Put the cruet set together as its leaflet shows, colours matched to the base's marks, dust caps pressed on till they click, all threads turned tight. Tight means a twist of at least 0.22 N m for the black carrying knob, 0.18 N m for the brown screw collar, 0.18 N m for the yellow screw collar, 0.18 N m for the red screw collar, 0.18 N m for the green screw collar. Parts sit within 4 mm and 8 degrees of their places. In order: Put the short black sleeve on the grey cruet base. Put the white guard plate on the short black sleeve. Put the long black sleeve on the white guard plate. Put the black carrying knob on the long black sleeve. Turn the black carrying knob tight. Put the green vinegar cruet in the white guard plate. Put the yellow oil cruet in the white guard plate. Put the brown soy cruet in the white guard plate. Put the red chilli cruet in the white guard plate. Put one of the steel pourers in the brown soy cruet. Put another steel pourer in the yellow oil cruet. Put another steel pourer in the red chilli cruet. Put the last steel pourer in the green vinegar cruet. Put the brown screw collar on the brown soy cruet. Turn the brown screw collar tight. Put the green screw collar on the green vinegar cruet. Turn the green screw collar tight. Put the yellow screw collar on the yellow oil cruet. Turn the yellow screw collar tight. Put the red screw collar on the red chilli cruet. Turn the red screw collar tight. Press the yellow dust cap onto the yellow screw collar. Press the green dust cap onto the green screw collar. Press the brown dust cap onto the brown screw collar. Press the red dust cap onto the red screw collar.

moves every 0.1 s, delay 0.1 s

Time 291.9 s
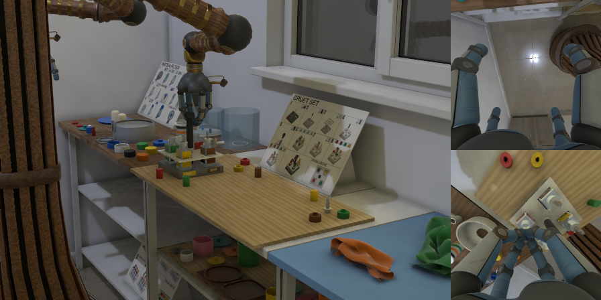C514 R474627852500600500413500451005t500487678i512500679m500512679r488500679e508540755 L308595920500600500595500468195t500610679i610500679m500390679r390500679e411532912

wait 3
R500501498
R500503499
R500504499
R499504499
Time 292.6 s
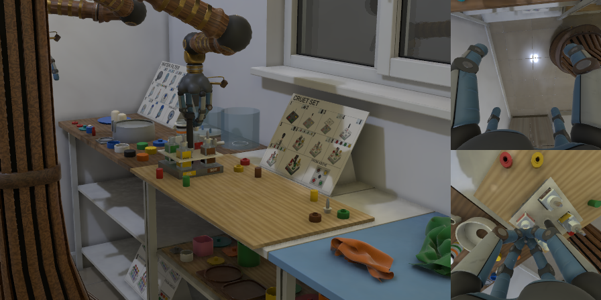C514 R474628852500600500413500451005t500487678i512500679m500512679r488500679e507540755 L308595920500600500595500468195t500610679i610500679m500390679r390500679e411532912

R499504499
R499504499
R499504499
R500504499
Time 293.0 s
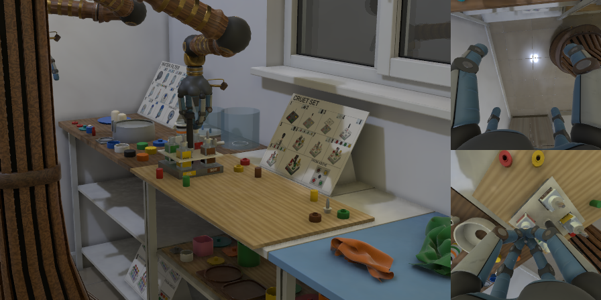C514 R474630852500600500413500451005t500487678i512500679m500512679r488500679e507541755 L308595920500600500595500468195t500610679i610500679m500390679r390500679e411532912

R500504499
R499503498
R499503498e500499502
R500504499
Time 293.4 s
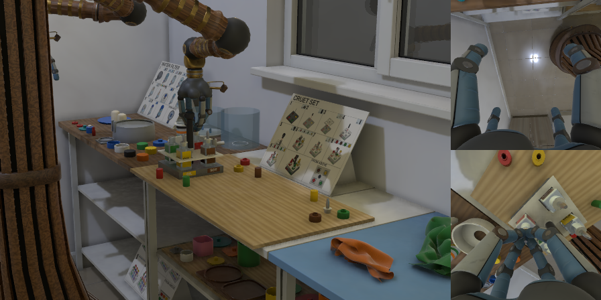C514 R474632852500600500413500451005t500487678i512500679m500512679r488500679e506542755 L308595920500600500595500468195t500610679i610500679m500390679r390500679e411532912

R500504499
R499504498
R500502498
R500501499
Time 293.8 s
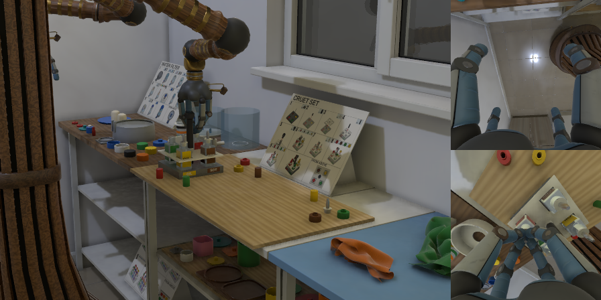C514 R474634852500600500413500451005t500487678i512500679m500512679r488500679e506542755 L308595920500600500595500468195t500610679i610500679m500390679r390500679e411532912

hold
hold
R500499499
Ri488500493m501485491r512500493
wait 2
Rt500508496i489500494m500488493r511500494
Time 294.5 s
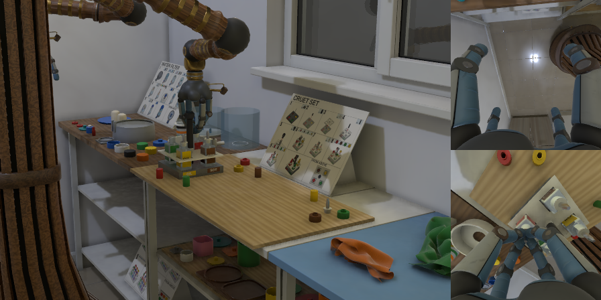C514 R474634852500600500413500451005t500487678i512499679m500512679r488500679e506542755 L308595920500600500595500468195t500610679i610500679m500390679r390500679e411532912

Rt500503498i495500498m500495497r504500498
Rt500499500i501500500m500501500r499500500
Rt500499500m500501500r499500500
Rt500498500i502500500m500501500r498500500
Rt500498500i502500500m500502500r498500500
Rt500495500i505500500m500505500r495500500
Rt500494500i507500500m500509500r493500500
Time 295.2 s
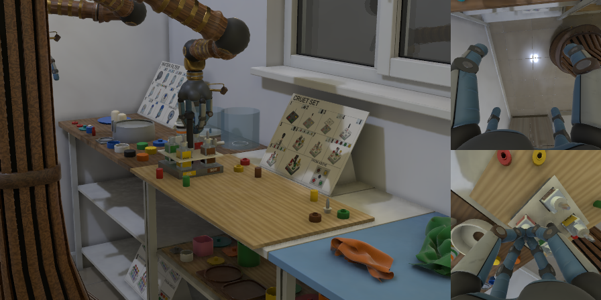C514 R474634852500600500413500451011t500484679i515499679m500514679r485500679e506542755 L308595920500600500595500468195t500610679i610500679m500390679r390500679e411532912

Rm500507500
Rt500497500
hold
hold
hold
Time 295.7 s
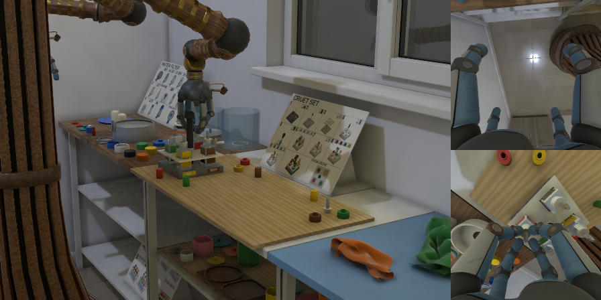C514 R474634852500600500413500451024t500478679i522499679m500522679r479500679e506542755 L308595920500600500595500468195t500610679i610500679m500390679r390500679e411532912

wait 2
R499493498
R500485498
R501473497
R501462496500502500500
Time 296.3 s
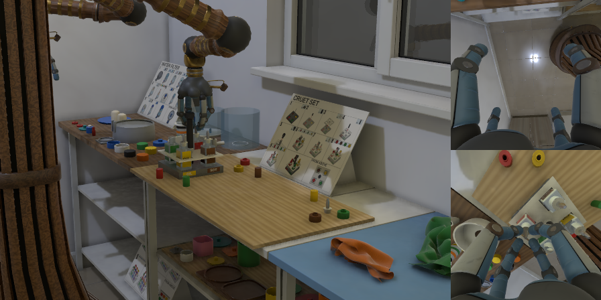C514 R474630852500600500413500451024t500478679i522499679m500522679r479500679e507541755 L308595920500600500595500468195t500610679i610500679m500390679r390500679e411532912

R505461492500503500500
R510467486500503500500
R515475479499503501500e512487481
R520481473499504501500e512488475
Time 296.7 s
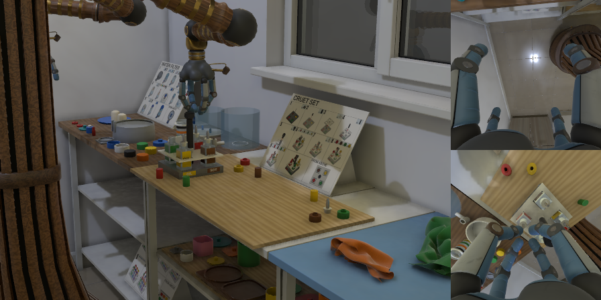C514 R477614848500600501411501455024t500478679i522499679m500522679r479500679e511535751 L308595920500600500595500468195t500610679i610500679m500390679r390500679e411532912

R525488467500504500500
R529494462500504500500
R531500459499505500500
R532504458499505500500
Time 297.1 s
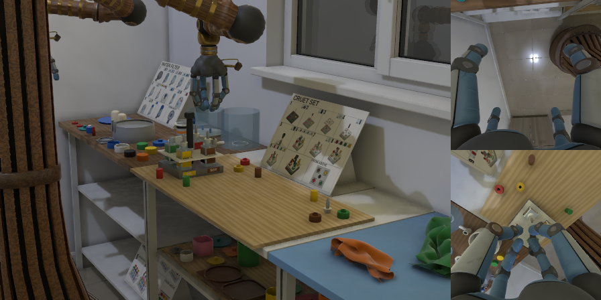C514 R489610833500600501408500460024t500478679i522499679m500522679r479500679e516532735 L308595920500600500595500468195t500610679i610500679m500390679r390500679e411532912

R533507457499505500500
R533508457500505500500e500497456
R533508457500505500500
R533507457499505500500
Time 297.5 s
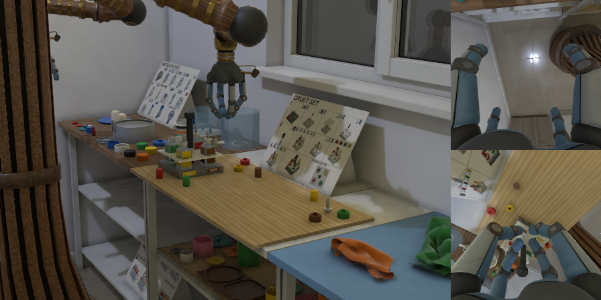C514 R504613815500600501405501468024t500478679i522499679m500522679r479500679e516532714 L308595920500600500595500468195t500610679i610500679m500390679r390500679e411532913

R532508457499505500500
R533508458500506500500
R533508458500506500500
R533508457500505500500e492494467
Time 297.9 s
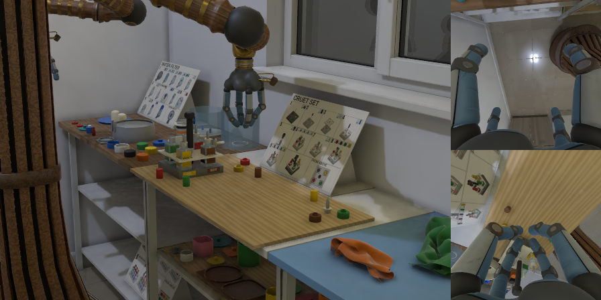C514 R519617796500600500403500476024t500478679i522499679m500522679r479500679e513531695 L308595920500600500595500468195t500610679i610500679m500390679r390500679e411532913

R532508457500505500500
R533507457499505499500
R532508458499505499500
R533508458500505500500
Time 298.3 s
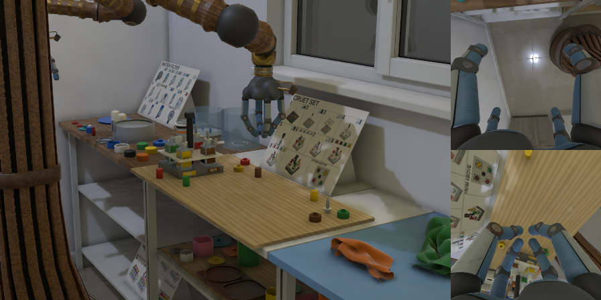C514 R533621778500600500401500483024t500478679i522499679m500522679r479500679e509529680 L308595920500600500595500468195t500610679i610500679m500390679r390500679e411532912

R532508458500505500500
R532507458500505499500
R532507458500505499500e493495484
R533508458500505500500
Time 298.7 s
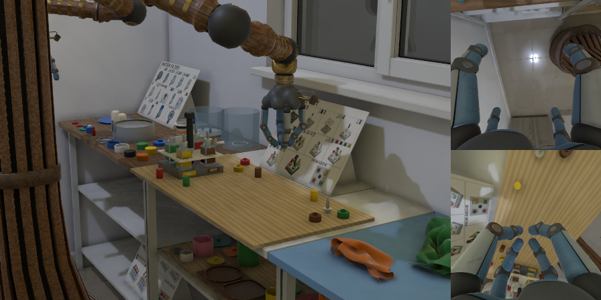C514 R548625759500600500400500491024t500478679i522499679m500522679r479500679e504528669 L308595920500600500595500468195t500610679i610500679m500390679r390500679e411532912

R533508458500505500500
R532509458500505499500
R531511459500505499500
R530515460499505499500e498502499
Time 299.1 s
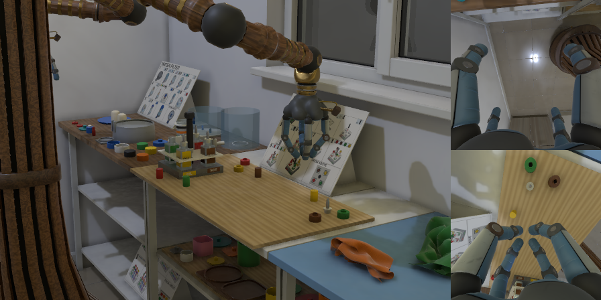C514 R561628743499600501400499498024t500478679i522499679m500522679r479500679e500528663 L308595920500600500595500468195t500610679i610500679m500390679r390500679e411532912

R527519464499505499500e500505503
R524523469500505499500e500511507
R517528477500504499500e500514510
R511531485500504499500e501515513
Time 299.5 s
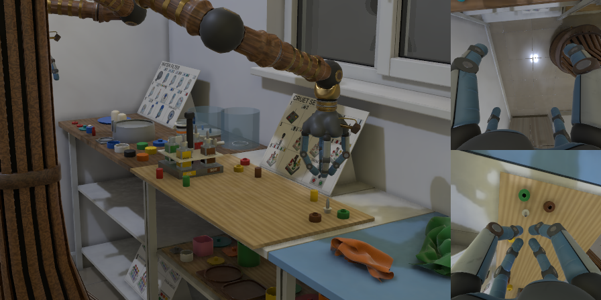C514 R575639725499600501400499506024t500478679i522499679m500522679r479500679e499530663 L308595920500600500595500468195t500610679i610500679m500390679r390500679e411532912

R505527493
R500520498499501498500
R499511501
R498505501
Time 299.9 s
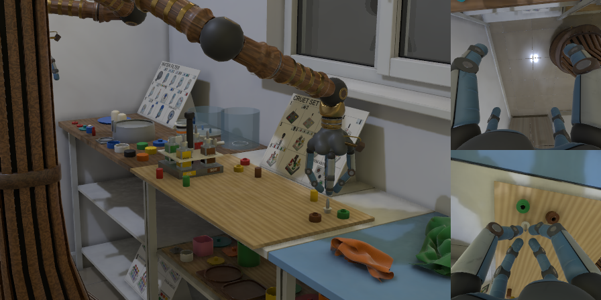C514 R577650722500600500400500509024t500478679i522499679m500522679r479500679e499536667 L309595920500600500595500468195t500610679i610500679m500390679r390500679e411532912

hold
R499500500500500500500
R499499500
hold
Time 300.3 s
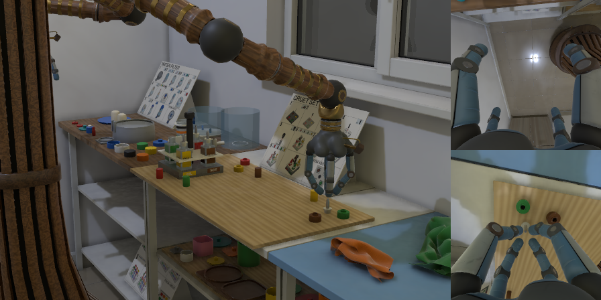C514 R577651723500600500400500509024t500478679i522499679m500522679r479500679e499537668 L308595920500600500595500468195t500610679i610500679m500390679r390500679e411532912

hold
R499499499
hold
R498499500
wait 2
R499504500
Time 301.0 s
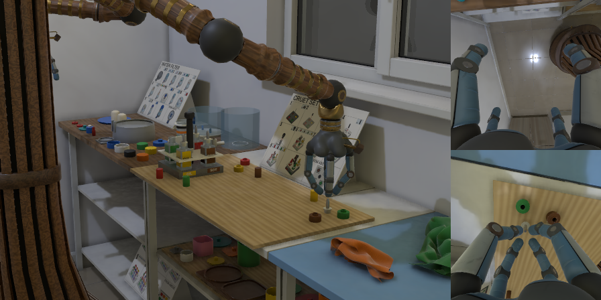C514 R577651723500600500400500509024t500478679i522499679m500522679r479500679e499537668 L308595920500600500595500468195t500610679i610500679m500390679r390500679e411532912

R499510500
R499516501
R499519501
R499516501
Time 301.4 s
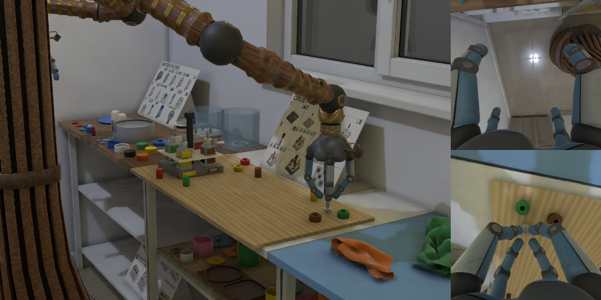C514 R577654722500600500400500509024t500478679i522499679m500522679r479500679e499539670 L308595920500600500595500468195t500610679i610500679m500390679r390500679e411532912

R499510500
hold
R498501499
R499500499
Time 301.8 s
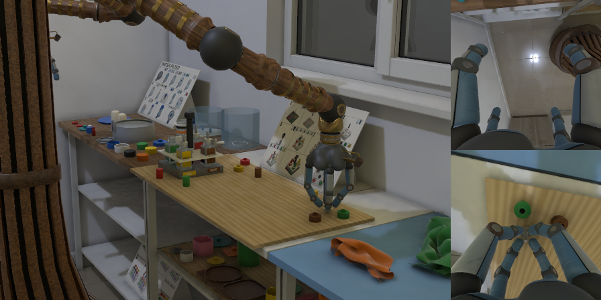C514 R577661723500600500400500509024t500478679i522499679m500522679r479500679e498542673 L309595920500600500595500468195t500610679i610500679m500390679r390500679e411532912

hold
hold
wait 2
Rt500505500i494501500m500494500r505500500
hold
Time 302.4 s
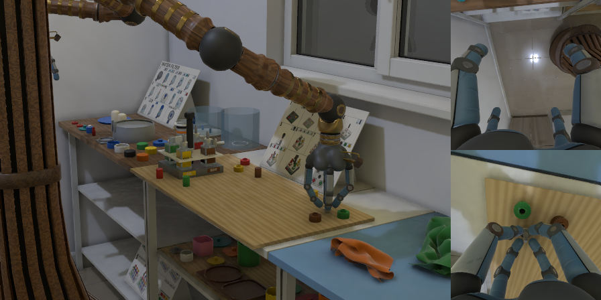C514 R577661723500600500400500509024t500478679i522499679m500522679r479500679e498543673 L308595920500600500595500468195t500610679i610500679m500390679r390500679e411532912

Rt500505500i494500499m500494499r505500500
Rt500505500i493500499m500493499r506500500
Rt500505500i494500500m500494500r506500500
Rt500505500i495500500m500495500r506500500
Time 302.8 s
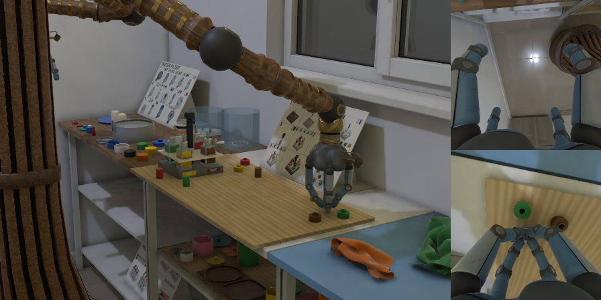C514 R577661723500600500400500509013t500484679i516500679m500516679r483500679e498543673 L308595920500600500595500468195t500610679i610500679m500390679r390500679e411532912

Rt500501500i498500499m500498499r502500499
Rt500504497i493500495m500493495r507500495
Rt500507495i488500492m500488492r512500492
Rt500509494i486500491m500486491r515500491
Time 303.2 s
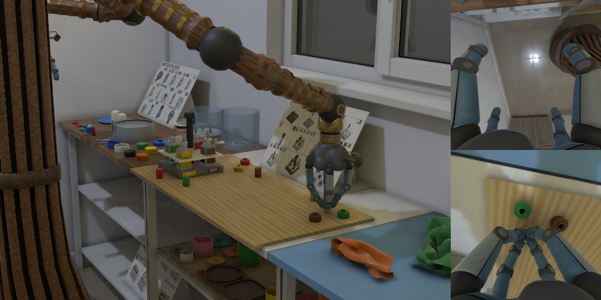C514 R577661723500600500400500509007t500486679i513500679m500513679r486500680e498543673 L308595920500600500595500468195t500610679i610500679m500390679r390500679e411532912

Ri487500492m500487492r514500492
Rm500488493
Ri488500493
hold
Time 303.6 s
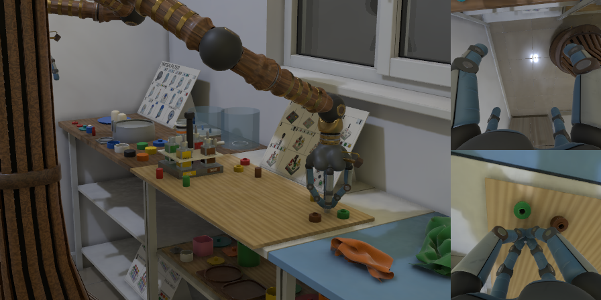C514 R577661723500600500400500509005t500487678i512500678m500512678r487500679e498543673 L308595920500600500595500468195t500610679i610500679m500390679r390500679e411532912

hold
hold
R499495500
R498488501500501500500
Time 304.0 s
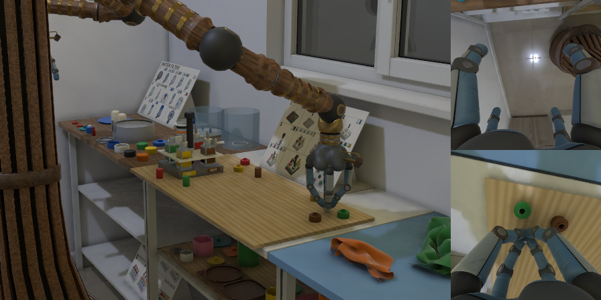C514 R577661723500600500400500509005t500487678i512500678m501512678r487500679e498543673 L308595920500600500595500468195t500610679i610500679m500390679r390500679e411532912

R492482506500502500500e501490493
R481478516500504500500e500490490
R472476525500506500500e497493489
R466477531500508500500e497496492
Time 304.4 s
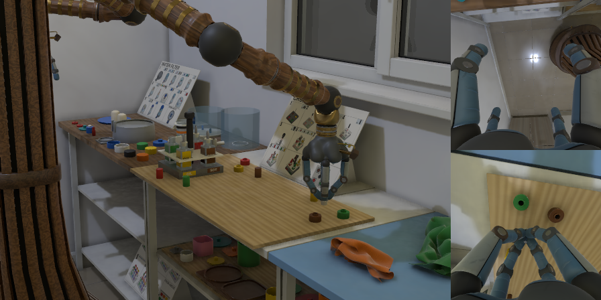C514 R573654726500600500401500513005t500487678i512500678m501512678r487500679e498539668 L309595920500600500595500468195t500610679i610500679m500390679r390500679e411532912

R462479534500508501500e498499496
R462481535500508501500e499501499
R462482536500508501500e500502502
R462482536500507501500
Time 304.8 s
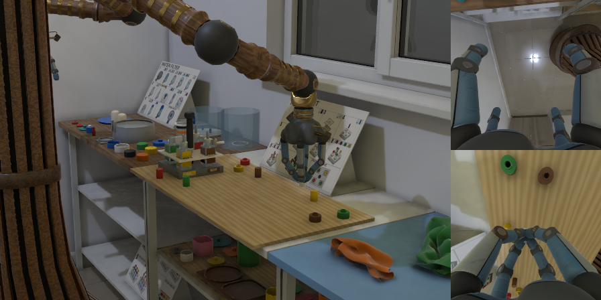C514 R560646739501600500403501523005t500487678i512500678m501512678r487500679e496538664 L308595920500600500595500468195t500610679i610500679m500390679r390500679e411532912

R461482536501507501500
R461482535501508501500
R462482535500508501500i488501493m498488493r513499492
R462482535500507501500
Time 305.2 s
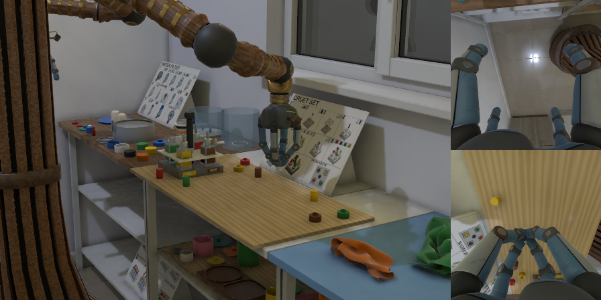C514 R541637757501600500407501536005t500487678i512500678m501512678r487500679e495540666 L308595920500600500595500468195t500610679i610500679m500390679r390500679e411532912

R462482535500507501500
R462483535500508501500
R462483535500508501500e508508523
R462482535500507500500
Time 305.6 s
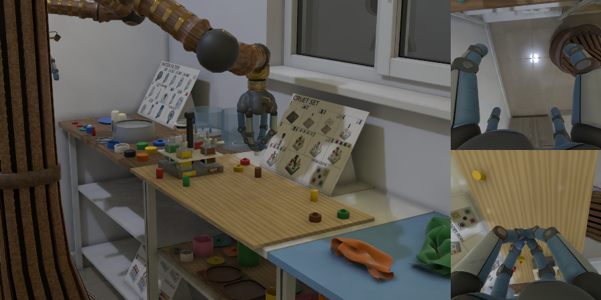C514 R525629772500600500412500547005t500487678i512500678m500512678r487500678e497544673 L308595920500600500595500468195t500610679i610500679m500390679r390500679e411532912

R461482535500507500500
R461482535500508501500
R462482534500508501500
R462483534500507500500
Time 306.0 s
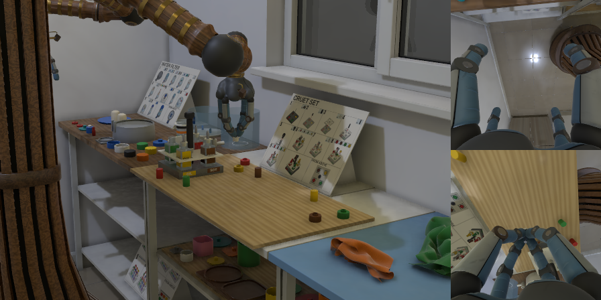C514 R508621788500600500418500557005t500487678i512500678m500512678r487500678e500549685 L308595920500600500595500468195t500610679i610500679m500390679r390500679e411532912

R462483535501507500500
R462482534501507500500e506508541
R462482534500508501500e515493544
R462482534500508501500e521481547
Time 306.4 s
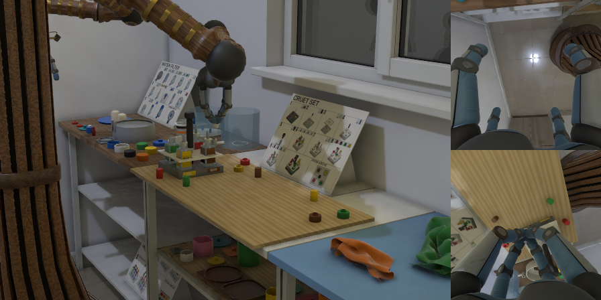C514 R493614802501600500424500565005t500487678i512500678m500512678r487500678e502554701 L308595920500600500595500468195t500610679i610500679m500390679r390500679e411532912

R462482534500507500500e517481549
R462483534501507500500r513498493e513482551
R463486533501507501500e509483550
R465490531501507501500e500494547
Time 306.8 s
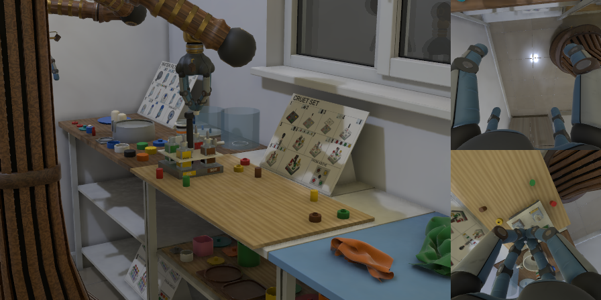C514 R474605820501600499434501575005t500487678i512500678m500512678r487500678e510545723 L308595920500600500595500468195t500610679i610500679m500390679r390500679e411532912

R468497529501506501500e492505541
R471505525501506501500e488510535
R476513520501505500500
R481520516501505500500
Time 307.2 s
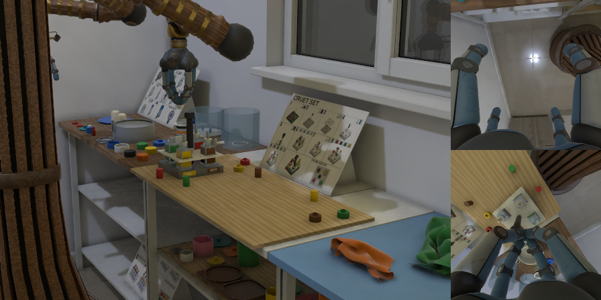C514 R461604832500600499441501580005t500487678i512500678m500512678r487500679e508546742 L308595920500600500595500468195t500610679i610500679m500390679r390500679e411532912

R486528511501505500500
R491536507501505500500
R495537503501505500500
R498531500
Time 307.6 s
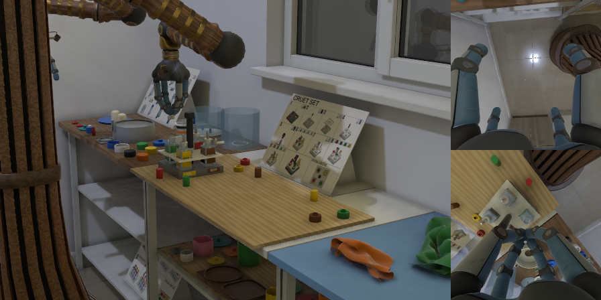C514 R454617840500600499448501586005t500487678i512500678m500512678r487500679e502553748 L308595920500600500595500468195t500610679i610500679m500390679r390500679e411532912

R500521498e496505497
R500511498
R500504498
hold
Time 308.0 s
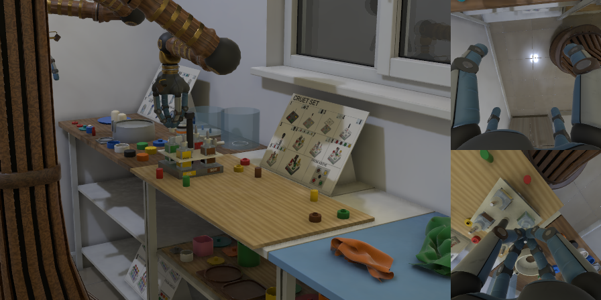C514 R453627840500600500450500587005t500487678i512500678m500512678r487500679e499556747 L308595920500600500595500468195t500610679i610500679m500390679r390500679e411532912

hold
hold
hold
hold
R500499498
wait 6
R500501499
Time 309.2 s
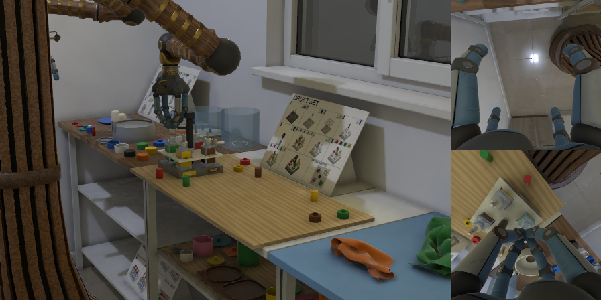C514 R453627840500600500450500587005t500487678i512500678m500512678r487500679e499556746 L308595920500600500595500468195t500610679i610500679m500390679r390500679e411532912

R499503498
R499504498
R499505498
R499505498t500509495m499489494
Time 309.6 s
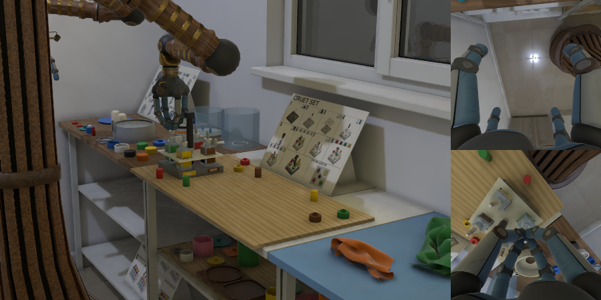C514 R453629840500600500450500587005t500487678i512500678m500512678r487500679e499557746 L308595920500600500595500468195t500610679i610500679m500390679r390500679e411532912

R500504498
R500504499
R499504499
R499504499
